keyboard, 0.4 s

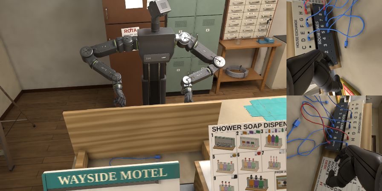R -203 833 1158, -43 69 -59, 81 0 -59, 16, tips 14 20 90, 14 60 92, 6 37 62, -8 34 55, -18 33 50. L 314 897 1198, 58 68 -44, 61 0 79, 16, tips 14 -20 91, 14 -59 92, 5 -36 62, -8 -34 56, -18 -32 50. Base. Camera 1019, -2 54 84, 100 4 0

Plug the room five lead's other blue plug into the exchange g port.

R> x1 L> a75 f53 s19 q7
